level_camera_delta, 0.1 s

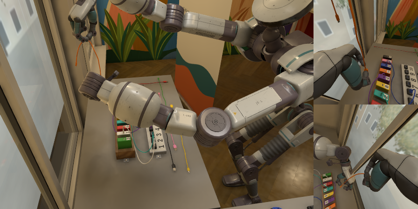R -275 384 903, -1 100 0, -59 -1 -81, 0, tips 24 50 134, 28 66 136, 9 55 79. L -241 671 888, 26 91 32, 73 3 -68, 9, tips 24 -37 134, 26 -79 135, 9 -54 93. Base. Camera 880, 0 61 79, 100 0 0

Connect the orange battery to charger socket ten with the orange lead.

R500500500t502510494i502491494m500499500 L503499502500500500499t500500500i500500500m500500500 B500500500
